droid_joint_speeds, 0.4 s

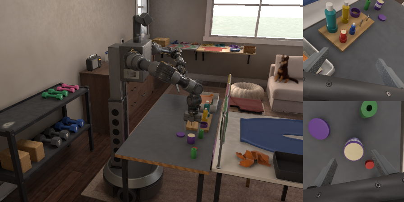R joints 94 49 -124 89 -59 3 48, 516 -434 99, -1 0 -100, 99 -14 -1, 78. L joints 69 53 -99 130 -22 -23 75, 434 112 179, 32 -71 -63, -91 -41 0, 107. Torso joints 789. Base. Camera 524 -2008 906, -16 92 -36, 98 18 1

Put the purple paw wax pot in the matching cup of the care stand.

[-0.03, -0.01, 0.00, -0.02, 0.03, -0.01, -0.01, 0.30, 0.00, 0.00, 0.00, 0.00, 0.00, 0.00, 0.00, 0.02, 0.000, 0.000, 0.000, 0.000]
